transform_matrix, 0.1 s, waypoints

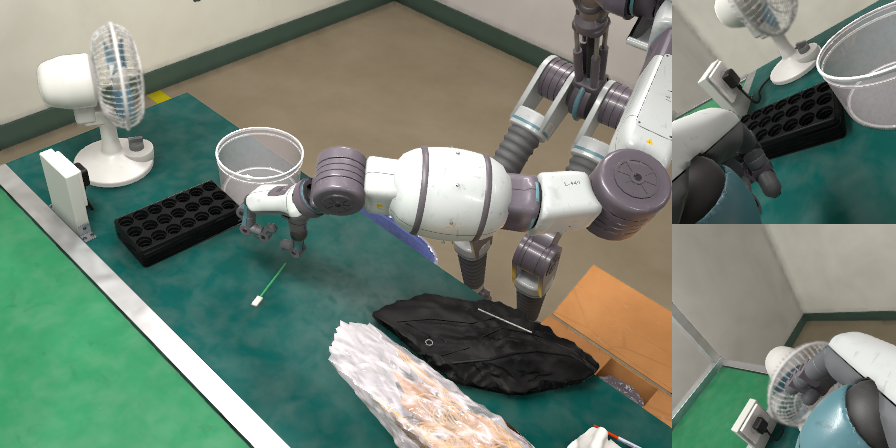R 683 -407 423, 74 32 -60, 24 -95 -20, 119, tips 21 -14 152, 30 130 154, 6 130 155. L 836 -133 79, 4 -8 -100, -26 96 -9, 21, tips 24 -29 133, 25 -87 135, 8 -54 93. Camera 1494 544 961, -59 -47 -66, -67 74 6
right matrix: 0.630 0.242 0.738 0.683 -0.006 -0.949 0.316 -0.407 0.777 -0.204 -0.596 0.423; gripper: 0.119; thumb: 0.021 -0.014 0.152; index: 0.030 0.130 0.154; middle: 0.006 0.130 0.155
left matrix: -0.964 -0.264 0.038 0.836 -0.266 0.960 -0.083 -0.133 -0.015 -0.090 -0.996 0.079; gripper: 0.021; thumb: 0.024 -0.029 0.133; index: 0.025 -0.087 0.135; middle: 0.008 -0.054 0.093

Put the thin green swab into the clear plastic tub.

right matrix: 0.630 0.243 0.738 0.683 -0.006 -0.948 0.317 -0.407 0.777 -0.204 -0.596 0.423
left matrix: -0.959 -0.282 0.030 0.855 -0.283 0.956 -0.072 -0.121 -0.008 -0.078 -0.997 0.037; gripper: 0.015; thumb: 0.025 -0.032 0.133; index: 0.025 -0.081 0.135; middle: 0.008 -0.053 0.094
